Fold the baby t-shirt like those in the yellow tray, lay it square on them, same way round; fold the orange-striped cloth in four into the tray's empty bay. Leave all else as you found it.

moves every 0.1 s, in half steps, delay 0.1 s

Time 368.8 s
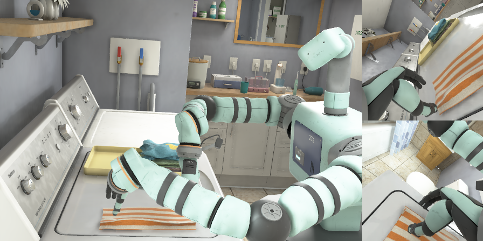C515 R515613477504597525493525403046t512510605i518569606m504569606e524571560 L467613467480596520531525408045t512490604i518432605m504431605e548590414

R499490513494508499500 L506488506496490495500
R496490514494510499500 L508490505496490495500
R498490515494510499500 L508490505496490495500
R498490515494510499500 L508488505496492495500
R499490513494510499500 L507488507494492494500
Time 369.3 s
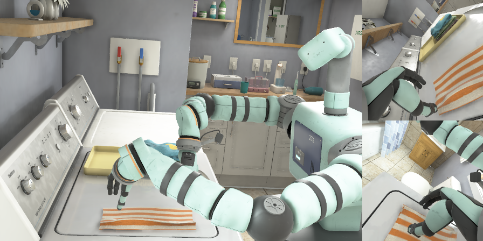C515 R514610480506598518483519403047t512510605i518569606m504569606e523570567 L469610468483598514542520411045t512490604i518432605m504431605e548587412

R497490517494510499500 L507490507494490494500
R498492515496508500500 L506492506496490495500
R501496510497506501500 L505494503
R502500504498502499500
hold
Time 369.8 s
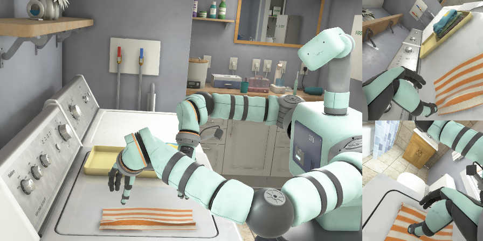C515 R513608483508599512476514404047t512510605i518569606m504569606e524570572 L470608469487599509549514414045t512490604i518432605m504431605e548583411

hold
R502500501
hold
hold
R501500503
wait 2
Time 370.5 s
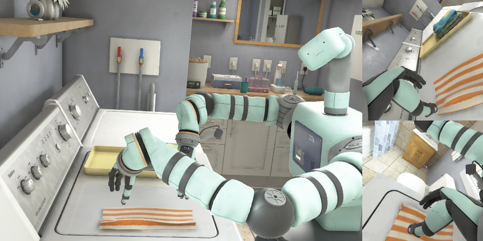C515 R513608483509599512476514404047t512510605i518569606m504569606e524570573 L470608469487599509549514414045t512490604i518432605m504431605e548584411

hold
R499500506500504500500t501504500i500499500m500499500 L504500500500496500500t500497500i500501500m500501500
R493500512497510501500t501509499i500495499m500497499 L509500501499490497500t501492500i500505500m500502500
R488500516496518500500t500504500i500499500m500499500 L513500498501484494500t500497500i500502500m500501500
R483502520494522499500t500498500i500499500m500499500 L515500498503480492500t500501500m500501500
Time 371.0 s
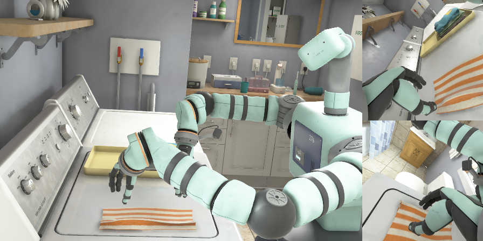C515 R511608485510599510470513405039t513515604i518566605m504567605e524570574 L471608469488599508554513417039t513485604i518434605m504433605e549583411

R477502521494526499500e503512525 L518502497504478490500
R475502522495528497500e503510525 L518504497504476490500i500499500
R476504523493528496500t500499500 L518504497502476489500
R478506520492528497500 L518504497504476490500
R477506519494528499500 L519506500504476490500
